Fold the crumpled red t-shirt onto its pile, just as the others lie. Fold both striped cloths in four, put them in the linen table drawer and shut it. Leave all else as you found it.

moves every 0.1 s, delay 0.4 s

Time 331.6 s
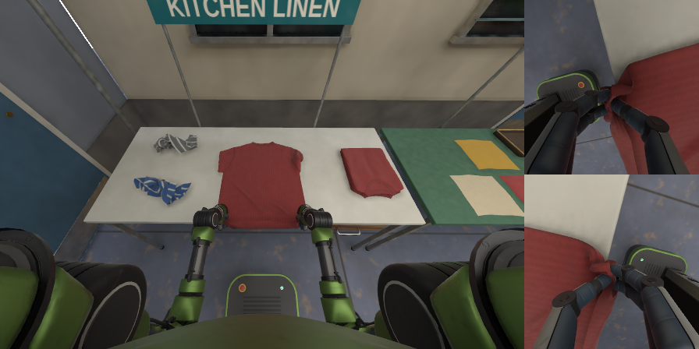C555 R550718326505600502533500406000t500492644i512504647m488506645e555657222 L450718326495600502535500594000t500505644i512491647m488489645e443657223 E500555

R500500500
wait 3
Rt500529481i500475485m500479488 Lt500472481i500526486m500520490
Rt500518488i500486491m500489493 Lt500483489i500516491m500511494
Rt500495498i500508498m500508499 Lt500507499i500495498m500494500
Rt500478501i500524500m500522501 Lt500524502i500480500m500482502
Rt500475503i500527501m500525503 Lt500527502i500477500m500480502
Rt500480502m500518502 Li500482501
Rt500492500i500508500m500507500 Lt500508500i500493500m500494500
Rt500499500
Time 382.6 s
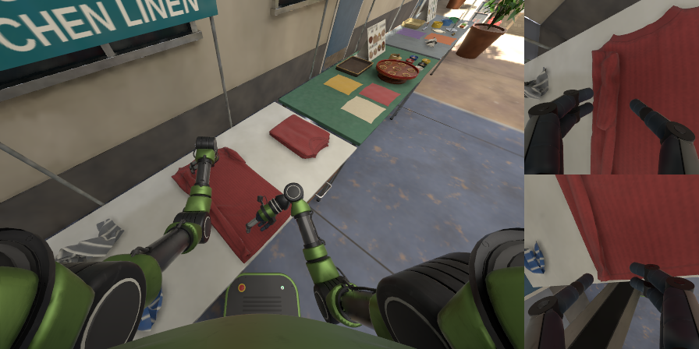C556 R493689311457588478579548539051t500466645i512533646m488533646e553659247 L417688387438578497565554553050t500534645i512467646m488467646e443645294 E500555

R506495506
hold
hold
L501499499
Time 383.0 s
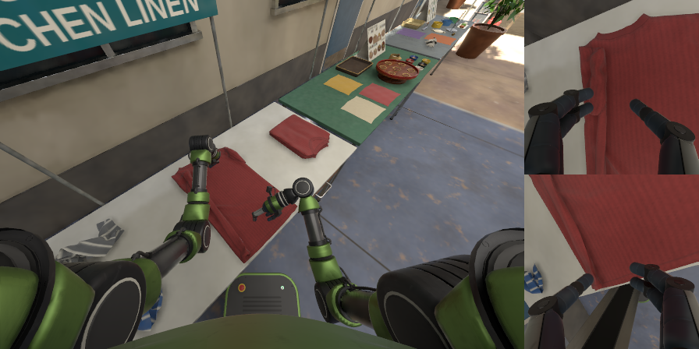C556 R500684320460591492587540530051t500466645i512533646m488533646e554660247 L426681386451587509576538553050t500534645i512467646m488467646e442648288 E500555

hold
hold
hold
hold
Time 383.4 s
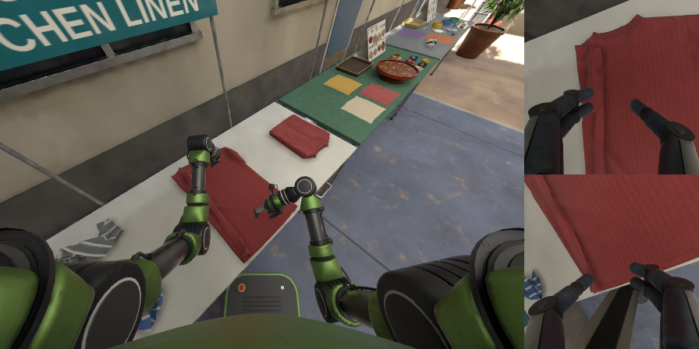C556 R502682322461592495588539528051t500466645i512533646m488533646e554659247 L427680386454588511578534553050t500534645i512467646m488467646e442649287 E500555

hold
R499500499
hold
hold
R500499499
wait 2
B500500501
B500497505
B500494511
B500490518
B500486525
B501482532
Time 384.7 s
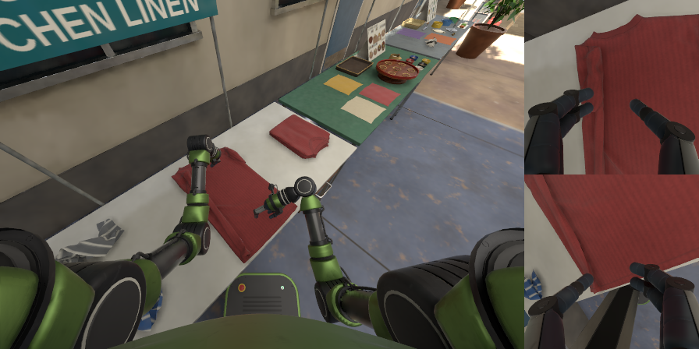C556 R501682322461592495588539528051t500466645i512533646m488533646e554659247 L428680386454588511578534553050t500534645i512467646m488467646e442649287 E500555

B501478538
B501475544
B501472550
B502469556
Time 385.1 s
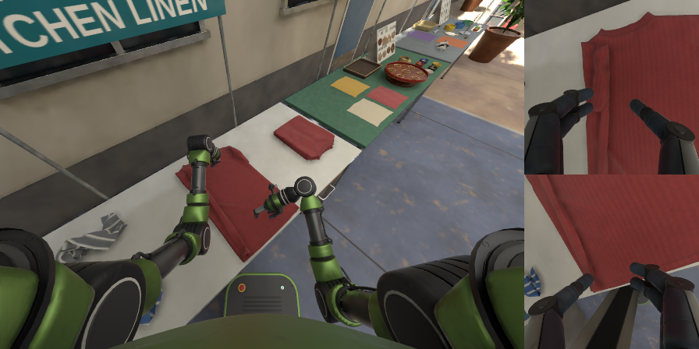C556 R502682322462592495588538528051t500466645i512533646m488533646e554659247 L428680386454588511578534553050t500534645i512467646m488467646e443649287 E500555

B502466561
B502463565
B503461569
B503459574
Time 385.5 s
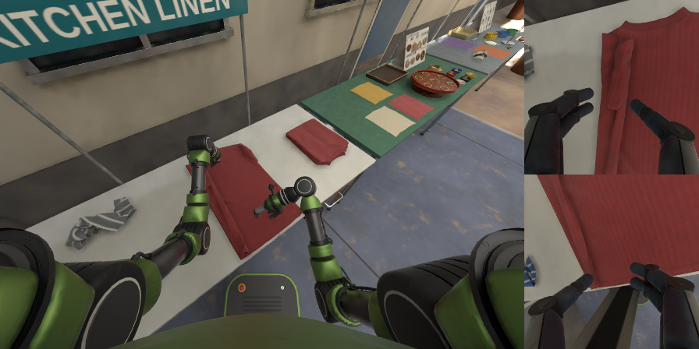C556 R501682322461592495588538528051t500466645i512533646m488533646e554660247 L428680386454588511578534553050t500534645i512467646m488467646e443649287 E500555

B503457577
B503456580
B504454582
B504453584
